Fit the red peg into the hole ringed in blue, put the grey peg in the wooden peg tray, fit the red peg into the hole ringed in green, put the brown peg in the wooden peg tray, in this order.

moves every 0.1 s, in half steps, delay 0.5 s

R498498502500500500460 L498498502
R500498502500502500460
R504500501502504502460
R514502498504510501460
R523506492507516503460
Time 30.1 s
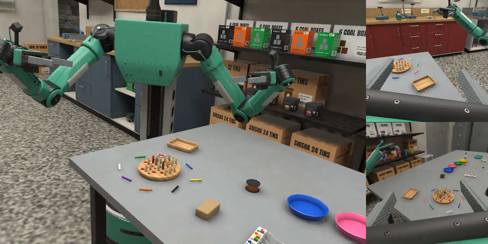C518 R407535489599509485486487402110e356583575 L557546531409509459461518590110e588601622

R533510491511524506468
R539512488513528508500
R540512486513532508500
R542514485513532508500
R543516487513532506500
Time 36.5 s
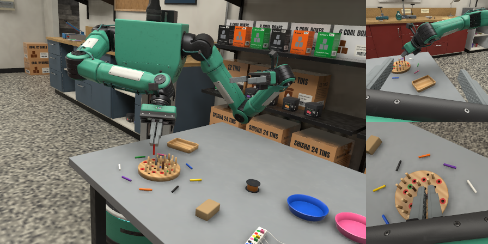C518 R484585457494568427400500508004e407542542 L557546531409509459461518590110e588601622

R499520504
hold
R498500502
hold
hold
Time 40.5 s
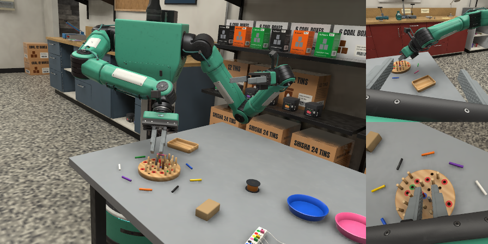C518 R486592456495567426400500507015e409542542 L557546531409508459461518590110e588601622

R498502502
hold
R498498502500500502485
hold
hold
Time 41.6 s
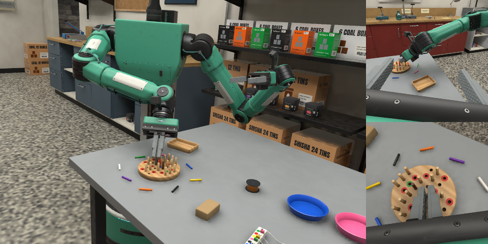C518 R486597456494568426400499507004e410545543 L557546531409509459461518590110e588601622

R501446508
R506446515
R513460532504494499500
R524480553510488500500
R531496572514482502500
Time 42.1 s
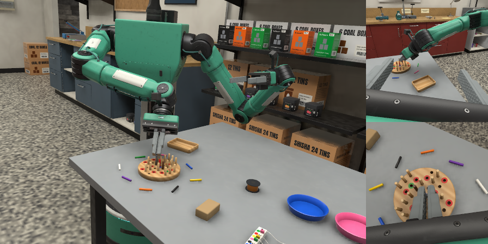C518 R486592456494568426400499507004e409541542 L557546531409509459461518590110e588601622

R540502585514480502500
R542504591514480502500
R543504593516480501500
R543504594516478501500e508500501
R543506594516480501500e512498500
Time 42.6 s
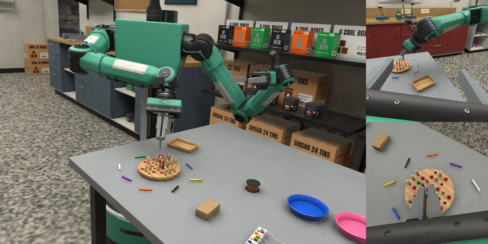C518 R490582464499571430400499501004e406537541 L557546531409509459461518590110e588601622

R542508591516480501500
R540512585516480501500
R531520566512484502500
R522532547508490501500
R510532527
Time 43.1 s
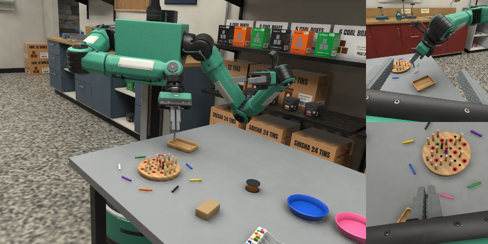C518 R502584488510580441402498482004e406537541 L557546531409508459461518590110e588601623

R502522510502498500500
R499512504
hold
hold
hold
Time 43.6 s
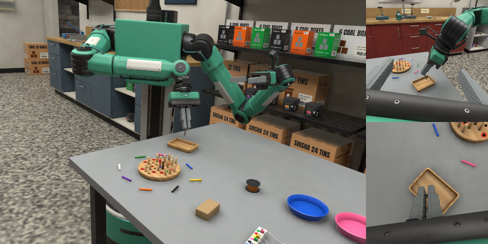C518 R510590505516586452405500469004e410542542 L557546531409509459461518590110e589601622

R497506496
R497514492498502500500
R497520494
R498518498498500498511
R498510500
R498502502
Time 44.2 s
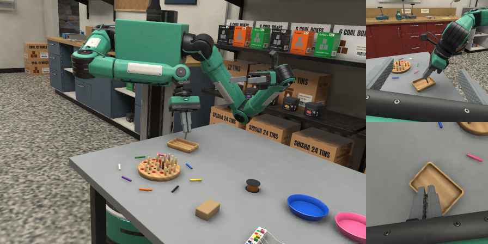C518 R510593506516586452405500468004e410543542 L557546531409509459461518590110e588601622

hold
hold
R498488502
R498476498
R492464487498504500500
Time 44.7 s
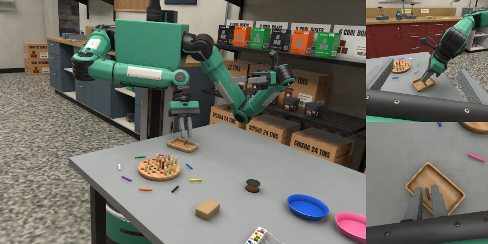C518 R510597504516586451405500468015e410545543 L557546531409509459461518590110e588601622

R485460470496508501500
R475468445490512500500
R466482424486516498500
R460490409483520497500
R457490404483522497500
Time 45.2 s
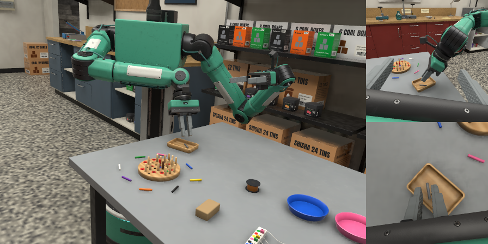C518 R510594504516586451405500469015e410543542 L557546531409509459461518590110e588601622

R456490402484522499500
R456490402484522499500
R459490403481522497500
R460492409481522497500
R466500422486518498500
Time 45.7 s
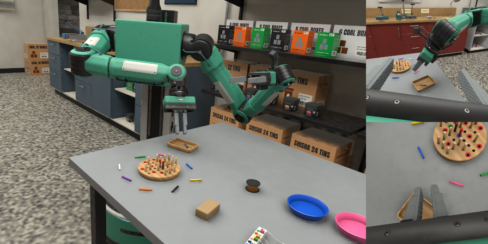C518 R502589485509580441402499483015e408540542 L557546531409509459461518590110e588601622

R475510443488514500500
R485516468492508499500
R492518487
R498510500
R501502504
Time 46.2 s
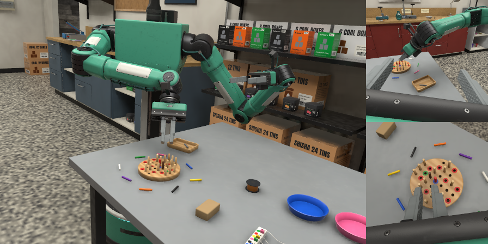C518 R491587459497570429400499503015e412540542 L557546531409509459461518590110e588601622

hold
hold
R500504502
R500512502
R498518502
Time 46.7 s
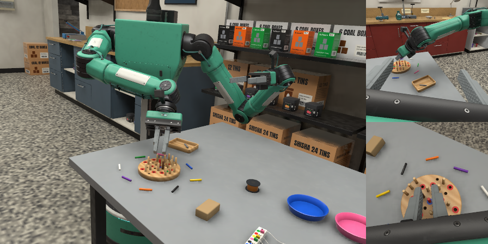C518 R488591452494567426400500508015e414542542 L557546531409509459461518590110e588601622

R498520502502498500500
R498518502
R499514504
hold
hold
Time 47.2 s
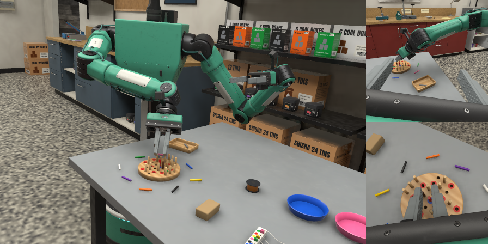C518 R488593452494567426400500508015e414543543 L557546531409509459461518590110e588601622

R498496500500500498485
hold
R498498502
hold
hold
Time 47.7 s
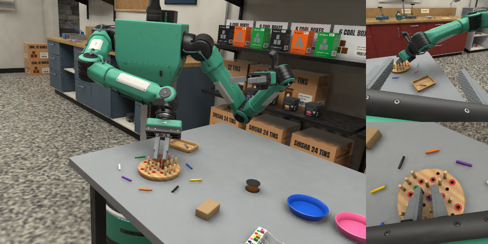C518 R489597453495568427400500507015e415545543 L557546531409509459461518590110e588601622

R498488502
R498476502
R498460502
R500450502
R505450493
R512460486
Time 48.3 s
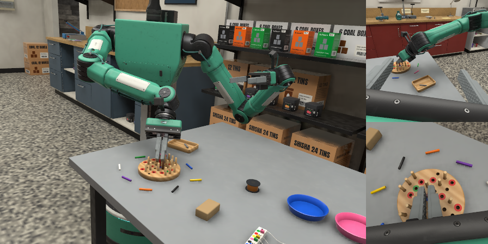C518 R488597452495568427400501507004e414545543 L557546531409509459461518590110e588601622

R521482477
R526502472498500500500
R519522481
R509534493
R500534500
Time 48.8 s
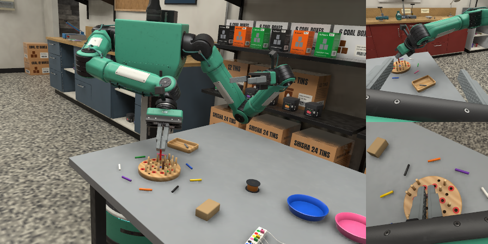C518 R489586451495568427400501507004e416539542 L557546531409509459461518590110e588601622

R496524503
R496512503
hold
hold
hold
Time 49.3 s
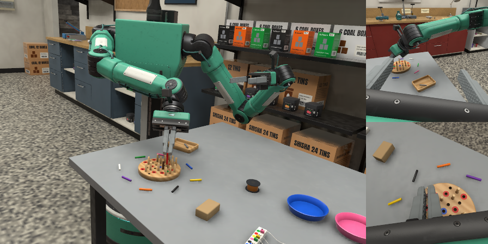C518 R494591446495568426400500507004e425542544 L557546531409509459461518590110e589601622

hold
R499498504
R499500504
R498502502
R498504502
R498504502
R498506502
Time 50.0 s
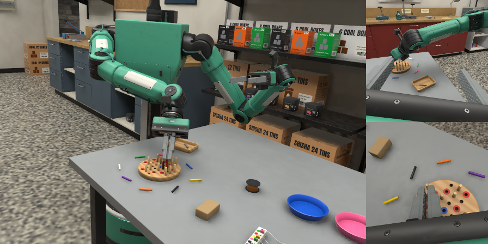C518 R494593446495567426400501507004e425543545 L557546531409509459461518590110e588601622

R498506502
R499506504
R499506504
R498504502
hold
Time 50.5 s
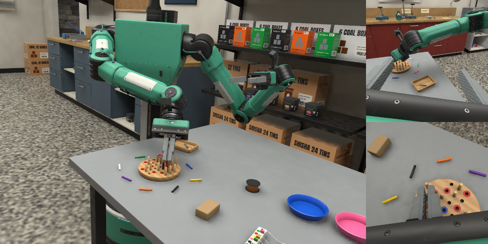C518 R494595446495567426400501507004e426544545 L557546531409509459461518590110e588601622

hold
hold
R498498502500500500511
hold
hold
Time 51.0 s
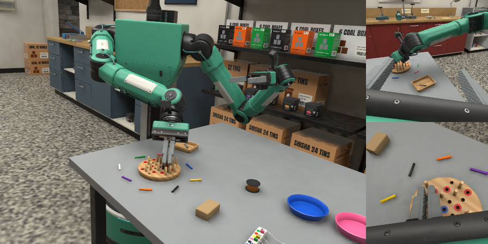C518 R494597446495567426400500507004e426545545 L557546531409509459461518590110e588601622

hold
R498492502
R498482502
R497474505
R492470511
R486478514
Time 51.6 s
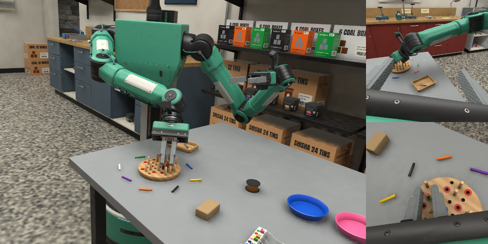C518 R494597446495568426400500507015e426545545 L557546531409509459461518590110e588601622

R485492519
R488500516500502502500
R493500509
R499498504500500500500
hold
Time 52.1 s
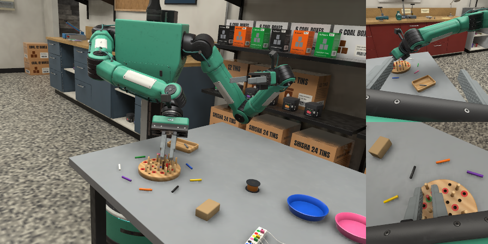C518 R493592448495567426400500507015e422542544 L557546531409508459461518590110e588601622

hold
R498506500
R498516500500498500500
R498520502
R496518503
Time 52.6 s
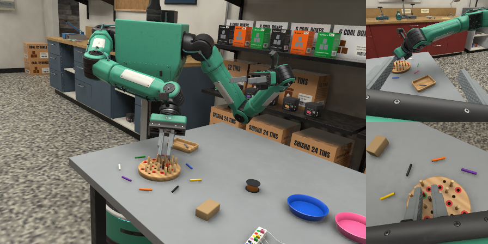C518 R492592449494567426400500508015e420543543 L557546531409508459461518590110e588601622

R499510504
hold
hold
R498496502500500498485
hold
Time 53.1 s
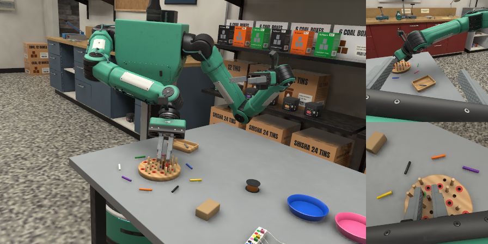C518 R491596449495568427400500507015e420545544 L557546531409509459461518590110e588601622

hold
R498498502
hold
R498490502
R498480502
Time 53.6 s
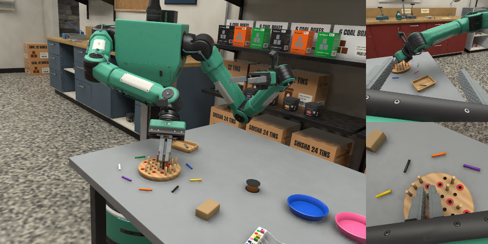C518 R491597449495568426400501507004e420545544 L557546531409509459461518590110e588601622

R498464502
R498452502
R497444509
R501446518500498502500
R506462538504492501500
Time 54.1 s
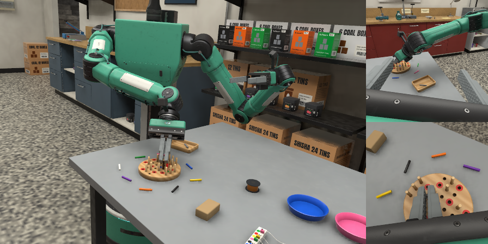C518 R491595449495568426400501507004e419544544 L557546531409509459461518590110e588601622

R511482557510488500500
R514496579514484502500e469488495
R521500594514480502500e467496497
R522504600514480502500e471502498
R522506600516480501500
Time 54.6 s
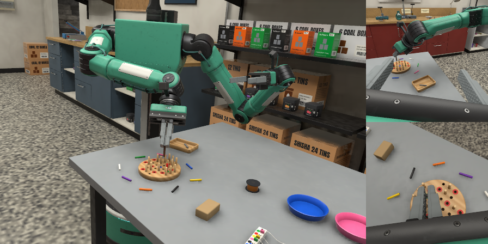C518 R492583453497568427400500504004e415538542 L557546531409508459461518590110e588601622

R522506602519478503500
R522506602517478503500
R522508600516480501500
R521512594516482501500
R516524574512486502500
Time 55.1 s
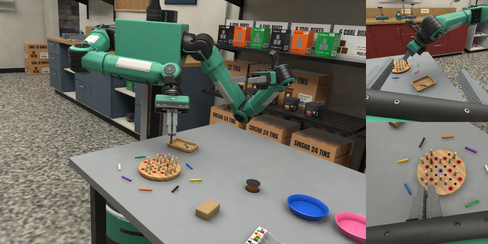C518 R498583477507577437401499487004e406537541 L557546531409508459461518590110e588601622

R510534551508490501500
R504532528504494499500
R500522512
R499512504
hold
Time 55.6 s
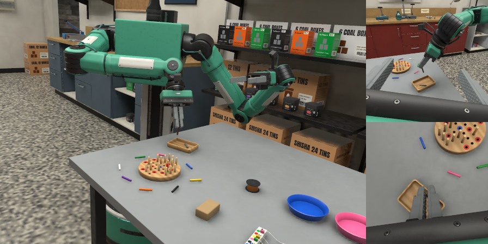C518 R503587501515585450405500470004e403540541 L557546531409508459461518590110e588601622

hold
hold
R498506502500500502500
R498516502
R498522502
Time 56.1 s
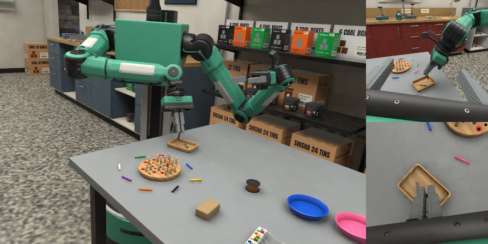C518 R504593504517586452405500467004e403543542 L557546531409509459461518590110e588601622

R498518502500500500511
R498510502
hold
hold
hold
R498490502
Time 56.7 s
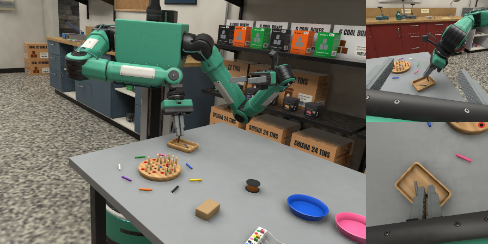C518 R504597504516586452405499468015e404545542 L557546531409509459461518590110e588601622

R498480502
R497464505
R495450507498500498540
R490436514491500495540
R481432523483500493540
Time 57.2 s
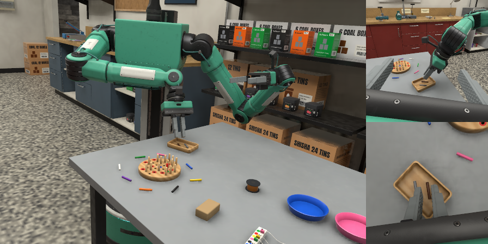C518 R504597504516586452405499467015e404545542 L557546531409509459461518590110e588601622

R476432530476500492533
R473434535472500492500
R477444532474500492500
R482456525481500493500e478478499
R487470518487500496500
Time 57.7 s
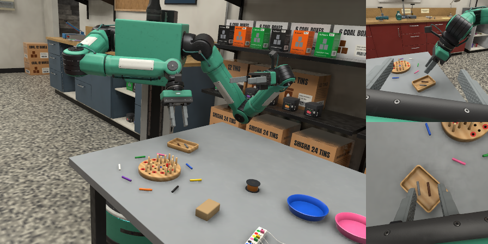C518 R502584507519583447405500467055e400539541 L557546531409508459461518590110e588601622

R492480511491500497500
R495490507
hold
hold
hold
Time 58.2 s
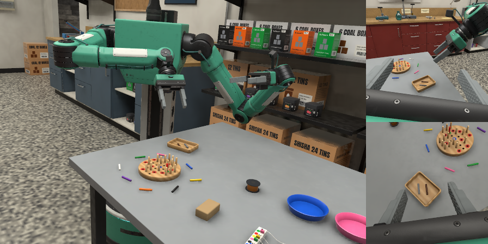C518 R497570514524569432406500467069e392533541 L557546531409508459461518590110e588601622

hold
hold
hold
hold
hold
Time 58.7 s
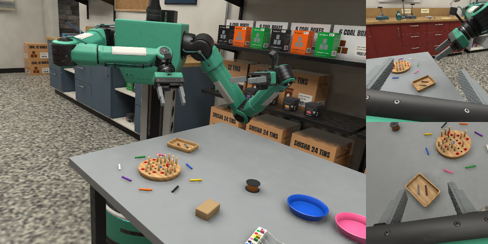C518 R496569514524568430406500467069e392533541 L557546531409508459461518590110e588601622

hold
hold
hold
hold
hold
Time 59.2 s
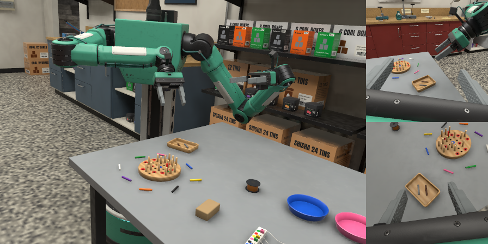C518 R496569514524568430406500467069e392533541 L557546531409509459461518590110e588601622

done
